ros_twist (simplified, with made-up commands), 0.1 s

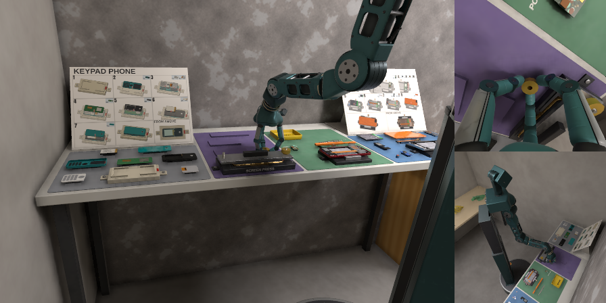R 401 -203 822, 0 1 -100, -68 74 0, 25, tips 0 -21 152, 18 10 152, -18 10 152. Base. Camera 82 758 1198, 41 -84 -36, -89 -45 3

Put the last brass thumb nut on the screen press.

twist: {linear: {x: 0.009, y: 0.011, z: 0.094}, angular: {x: -0.01, y: -0.01, z: 0.26}}
gripper: {position: 0.010}
thumb: {thumb_x: 0.000, thumb_y: 0.000, thumb_z: 0.000}
index: {index_x: 0.000, index_y: 0.000, index_z: 0.000}
middle: {middle_x: 0.000, middle_y: 0.000, middle_z: 0.000}
cmd_vel: {linear: {x: 0.000, y: 0.000}, angular: {z: 0.00}}
